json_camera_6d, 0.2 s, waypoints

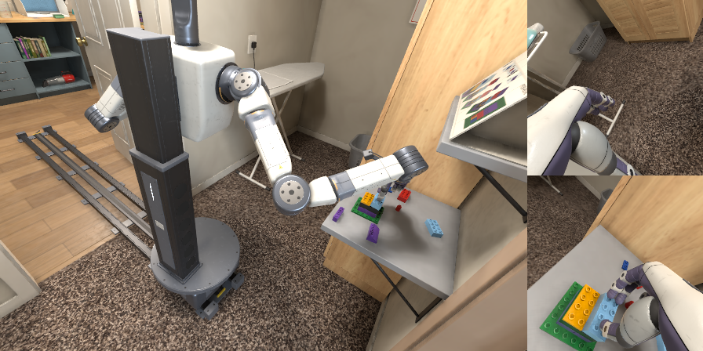R 403 64 847, -10 79 61, 53 -48 70, 30, tips 15 25 124, 24 70 126, 6 69 125, -10 40 66, -22 39 59. L -389 -283 1335, -10 79 60, -95 12 -30, 96, tips 15 12 123, 21 -106 124, 4 -106 125, -13 -107 122, -28 -104 102. Camera 610, 10 -79 -60
{"right": {"position": [0.403, 0.064, 0.847], "rotation": [-0.845, -0.387, 0.368, 0.526, -0.479, 0.703], "gripper": 0.030, "thumb": [0.015, 0.025, 0.124], "index": [0.024, 0.070, 0.126], "middle": [0.006, 0.069, 0.125], "ring": [-0.010, 0.040, 0.066], "little": [-0.022, 0.039, 0.059]}, "left": {"position": [-0.389, -0.283, 1.335], "rotation": [0.310, 0.601, -0.736, -0.946, 0.116, -0.303], "gripper": 0.096, "thumb": [0.015, 0.012, 0.123], "index": [0.021, -0.106, 0.124], "middle": [0.004, -0.106, 0.125], "ring": [-0.013, -0.107, 0.122], "little": [-0.028, -0.104, 0.102]}}

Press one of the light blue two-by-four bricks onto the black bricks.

{"right": {"position": [0.402, 0.077, 0.857], "rotation": [-0.850, -0.378, 0.367, 0.519, -0.479, 0.708], "gripper": 0.032, "thumb": [0.015, 0.023, 0.125], "index": [0.024, 0.070, 0.126], "middle": [0.006, 0.070, 0.126], "ring": [-0.010, 0.040, 0.067], "little": [-0.021, 0.040, 0.059]}, "left": {"position": [-0.389, -0.283, 1.335], "rotation": [0.308, 0.602, -0.737, -0.946, 0.115, -0.302], "gripper": 0.096, "thumb": [0.015, 0.012, 0.123], "index": [0.021, -0.106, 0.124], "middle": [0.004, -0.106, 0.125], "ring": [-0.013, -0.107, 0.122], "little": [-0.028, -0.104, 0.102]}}
